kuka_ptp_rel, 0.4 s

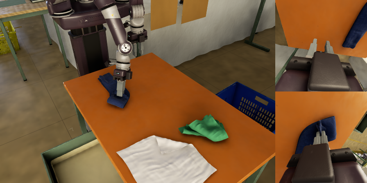R joints -20 52 44 58 -53 28 32, 514 -112 830, 24 -31 -92, 55 -74 39, 5. L joints -18 31 30 110 1 10 17, 360 90 922, -1 0 -100, 1 -100 0, 30. Torso joints 800. Base. Camera 1256 -465 1481, -67 41 -62, 54 84 -3

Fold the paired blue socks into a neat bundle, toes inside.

R: PTP_REL {A1 0.14, A2 -0.09, A3 0.30, A4 -0.01, A5 -0.34, A6 -0.17, A7 0.25}
R: GRIP(0.0)
L: PTP_REL {A1 -0.02, A2 0.00, A3 0.00, A4 0.00, A5 -0.02, A6 0.01, A7 0.05}
